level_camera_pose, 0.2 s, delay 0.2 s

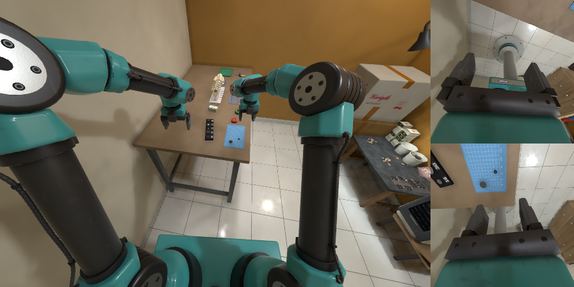R 176 501 643, 0 100 0, 100 0 -3, 60. L -175 443 511, 0 100 0, 100 0 -5, 94. Camera 699, 0 74 67, 100 0 0
R544625411500600500600500497060 L456611378500600500600500495094

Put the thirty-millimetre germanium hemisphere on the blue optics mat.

R522633419501600500600499498042
